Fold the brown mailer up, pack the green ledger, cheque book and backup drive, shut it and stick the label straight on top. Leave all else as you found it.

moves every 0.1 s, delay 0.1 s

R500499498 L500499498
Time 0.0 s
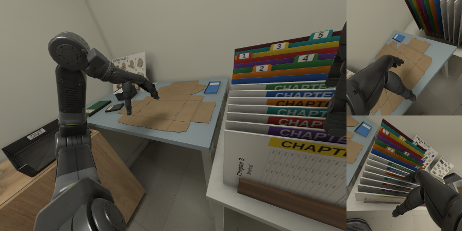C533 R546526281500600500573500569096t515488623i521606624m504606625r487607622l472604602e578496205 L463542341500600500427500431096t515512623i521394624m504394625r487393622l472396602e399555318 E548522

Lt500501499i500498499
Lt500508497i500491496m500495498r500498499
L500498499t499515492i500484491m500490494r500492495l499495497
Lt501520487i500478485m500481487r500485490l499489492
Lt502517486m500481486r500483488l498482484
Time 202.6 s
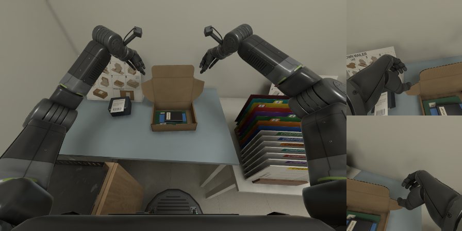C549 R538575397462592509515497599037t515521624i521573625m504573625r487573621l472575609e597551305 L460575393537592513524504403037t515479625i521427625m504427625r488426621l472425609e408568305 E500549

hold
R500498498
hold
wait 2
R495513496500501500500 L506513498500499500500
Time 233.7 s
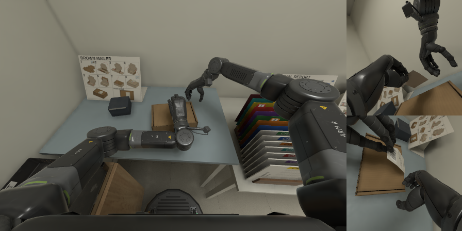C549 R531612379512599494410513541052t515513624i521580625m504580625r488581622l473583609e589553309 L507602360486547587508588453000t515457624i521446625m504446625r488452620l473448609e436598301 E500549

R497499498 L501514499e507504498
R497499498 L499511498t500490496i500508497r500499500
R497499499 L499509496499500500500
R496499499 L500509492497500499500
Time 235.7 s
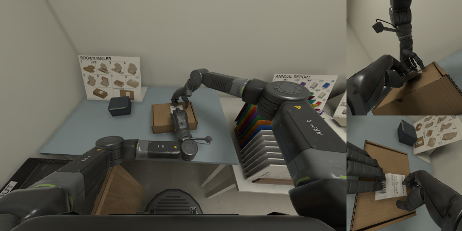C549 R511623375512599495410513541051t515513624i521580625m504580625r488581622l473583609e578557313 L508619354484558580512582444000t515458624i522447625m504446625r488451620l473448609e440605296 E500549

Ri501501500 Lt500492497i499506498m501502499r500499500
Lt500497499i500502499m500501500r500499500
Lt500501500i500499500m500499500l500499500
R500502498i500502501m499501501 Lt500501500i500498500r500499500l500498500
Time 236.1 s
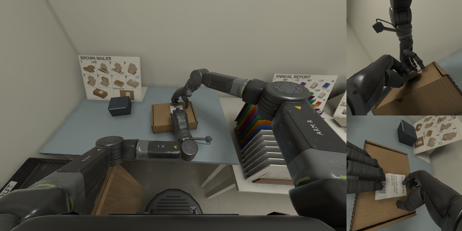C549 R511623375512599495410513541051t515513624i521579625m504580625r488581622l473583609e579557313 L508619354484558580512582444000t515458624i521447625m504446625r488450620l473448609e440605296 E500549

Lt500502500i500498500m500498500r500498500l500497500
Rm499502501 Lt500503500i500497500m500497500r500497500l500497500
Lt500504500m500497500r500497500l500497500
Ri501503500
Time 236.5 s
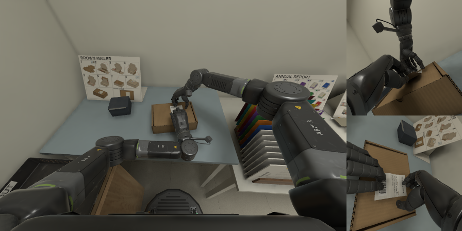C549 R511623375511599495410513541051t515513624i521579626m504580625r488581622l473583609e578557313 L508619354484558580512582444001t515460624i522444625m504444625r488448620l473446609e440605296 E500549

Lt500502500
hold
Rm500502500 Lt501504500i500498500m500498500r500496500l500497500
Lt501509500i500494500m500494500r500490501l499490500
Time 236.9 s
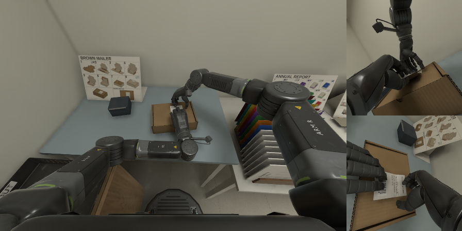C549 R511623375511599495410513541051t515513624i521580626m504580625r488581622l473583609e578557313 L508619354484558580512582444006t515463624i522443625m504442625r488446620l473444609e440605296 E500549

Ri500503500 Lt501510500i500494500
Lt501508500i500495501r499493501l500493500
Lt500505500l500497500
L501499494
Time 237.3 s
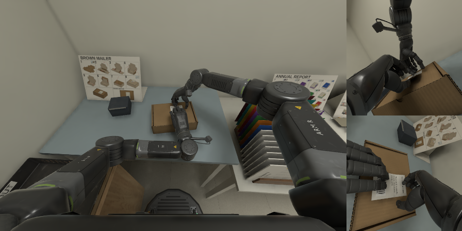C549 R511623375511599495410513541052t515513624i521580625m504580625r488581622l473583609e579557313 L508619355484558580512582444022t515473624i522437625m504436625r488436621l472434609e440605296 E500549

Rm501502501 L502500490t500499500e502508493
Ri500503500 L501500488t500497500e502511490
L501500488t500496500e502510490
L501500488e502509491
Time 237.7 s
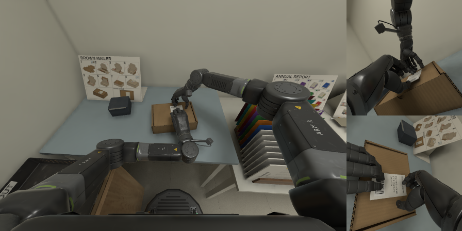C549 R511623375511599495410513541052t515513624i521580625m504581625r488581622l473583609e578557313 L509619352484558580512582444023t515474624i522436626m504436625r487435622l472433609e440608294 E500549

L502499486t500502500i499496499m500496500r500496500l500496500e503510490
Ri499502500 L504494479t500505500i499494499m500494500r500494500l500495500e504515485
R500501497 L502488475t500503500i500497500m500497500r500497500l500497500e503519479
R501493492m500502501 L487487482498501500500t500505500i500495500m500495500r500496500l500496500e489518477
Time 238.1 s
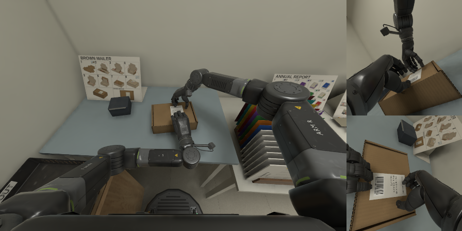C549 R511623375512599495410513541052t515513624i521581625m504580625r488581622l473583609e578557313 L510619345484558580512582443026t515474624i521433625m504433625r487432622l472430609e442612289 E500549

R501485485 L469488493495501499500e471510483
R502486472i500499500m500499500 L460489499494502499500t500505500i500495500m500495500r500495500l500495500
R504494460i500498500 L459489499494502499500t500503500m500498500l500497500
R505501458 L460490499495502499500t500504500i500496500m500496500r500496500l500496500
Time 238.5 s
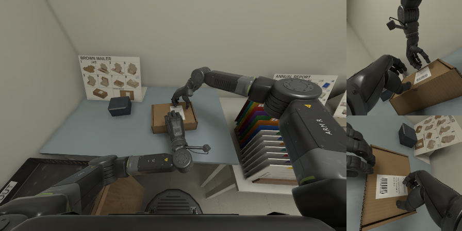C549 R512619369512599495410513541054t515513624i520583625m504582626r488581622l473583609e584554311 L501614341486563577511578438036t515478624i521428625m504428625r487428622l472426609e432617282 E500549

R504504466 L460490499495502499500e459489496
R503511479 L460490499494502499500t500504500i500496500m500496500r500496500l500496500e459486496
R501514492 L460489500494502499500e460485494
R500511498 L460490500494501499500t500504500i500496500m500496500r500496500l500496500e460483491
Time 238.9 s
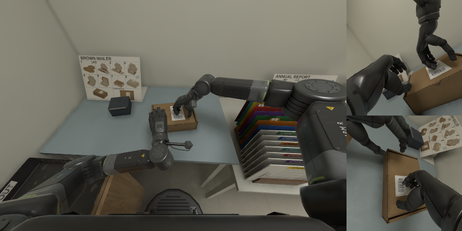C549 R514621356512599495410513541053t515513624i520581625m504581626r488581622l473583609e593552308 L484610341490569572510572432044t515482624i521424625m504424625r487423622l472421609e415613280 E500549

R499503499 L463490499494501499500l500497500
Ri501500500m499501500 L477493499
hold
L500499499
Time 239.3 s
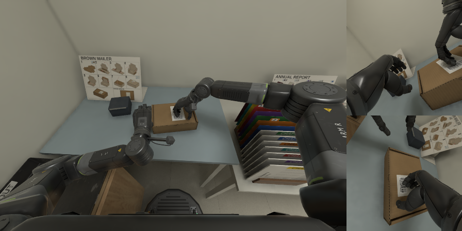C549 R514624356512599495410513541051t515513624i520580625m504579625r488581622l473583609e594554308 L470607340492575566510567426051t515486624i521420625m504420625r487420622l473417609e401607276 E500549

Rm500502500
Ri501501501
Rm500502501
L500499500
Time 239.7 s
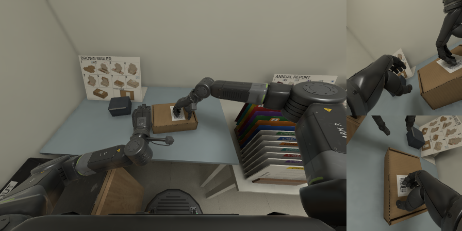C549 R514623356512599495410513541052t515513624i521580625m504581625r488581622l473583609e593554308 L470607340492575566510567426051t515486624i521420625m504420625r487420622l473417609e400607276 E500549

hold
L500499500
Ri500502500
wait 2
R500488498 L492494502496500500500t500504500i500497500m500497500r500496500l500497500
R503475498499501499500t500497500i500505500m500503500r500502500l500503500 L485490505492500499500t500503500i500498500m500498500r500497500l500498500
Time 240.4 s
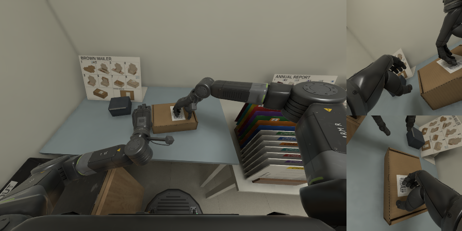C549 R514623356512599495410513541052t515513624i521580626m504581625r488581622l473583609e593554308 L470607341492574566510567426051t515486624i521420625m504420625r487420622l473417609e401607276 E500549

R517469500500504500500m500503500r500503500 L481487505491500499500t500506500i500494500m500494500r500494500l501497500
R534474499500507500500i500502500m500502500l500503500e527484484 L481487504491500499500t500502500i500498500m500498500r500498500l500499500e492491500
R546477498500510501500t500494500i500504500m500505500r500505500l500502500e533486478 L482487504491500499500t500506500i500493500m500494500r500494500l500494499e485482504
R550478498501511501500t500497500i500502500m500502500r500502500l500502500e535489474 L483488505490500499500t500502500i500499500m500499500r501499500l499497500e489485504
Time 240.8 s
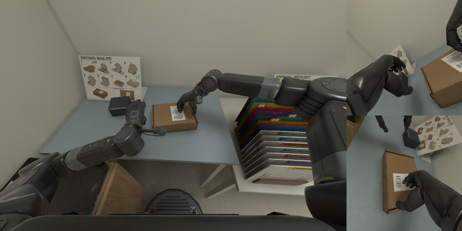C549 R521613355512599494412513546058t515511624i521584626m504584626r487584622l473586609e600548304 L463603342493582557511557419061t515491624i521415625m504415625r487414622l473414609e396602276 E500549

R550479499501511501500t500492501i500507500m500507500r500507500l500506499e533492472 L482486506491500499500t500507500i500494500m500494500r501494500l500497500e485479504
R550479499500511501500t500498500i500502500m500502500r500502500l500503500e530494472 L481488506490500499500t500502500i500499500m500499500r500499500l500501500
R549479499500511501500t500494500i500506500m500507500r500507500l500506498e528496471 L480487506491500499500t500506500i500494500m500493500r500493500l500495498
R545481498500510501500t500494500i500506500m500507500r500507500l500506498e523496474 L482489505491500499500t500506500i500494500m500493500r500494500l500493497
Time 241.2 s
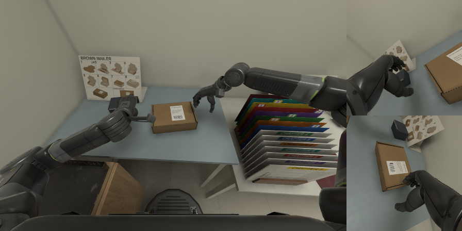C549 R539606355509599494419511558069t515505625i521589626m504589626r487589622l473591609e614544292 L456599344494588546511547412069t515495624i521411625m504411625r488411622l472410609e389593278 E500549

R528487498500506500500 L489491502l500495498
R511495499 Ll500497499
Ll500499500
L499500500500500500500
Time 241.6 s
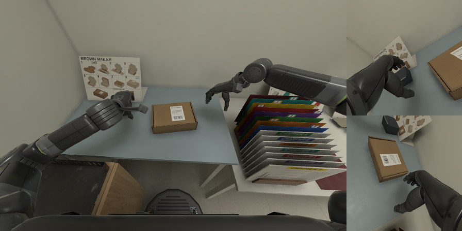C549 R554600355507599493427510567083t515498625i521595626m504596626r487596622l473597606e620544285 L450596346495593537512537408083t515502624i521405625m503404625r488404622l472404606e386590278 E500549

hold
hold
hold
R499498498 L500498498
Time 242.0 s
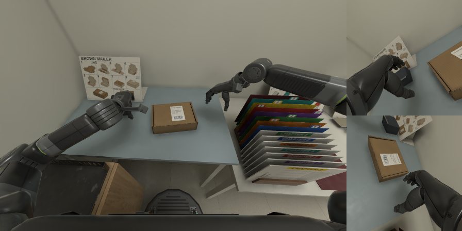C549 R554600355508599493427511567083t515498625i521595626m504596626r487596622l472597606e620544285 L451597346495593537512537408083t515502624i521405625m503404625r488404622l472403606e387590278 E500549

hold
hold
hold
hold
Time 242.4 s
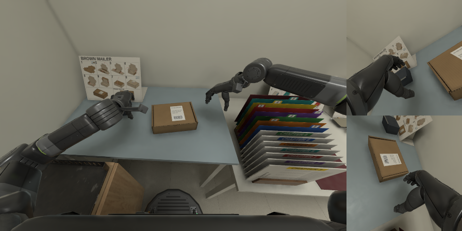C549 R554600355508599493427511567083t515498625i521595626m504596626r487596622l472597606e620544285 L451596346495593537512537408083t515502624i521405625m503404625r488404622l473403606e387590278 E500549

hold
hold
hold
hold
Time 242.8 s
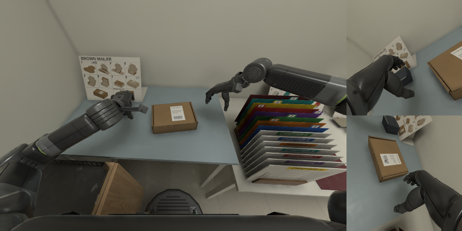C549 R554600355508599493427511567083t515498625i521595626m504596626r487596622l472597606e620544285 L451596346495593537512537408083t515502624i521405625m503404625r488404622l473403606e387590278 E500549

done
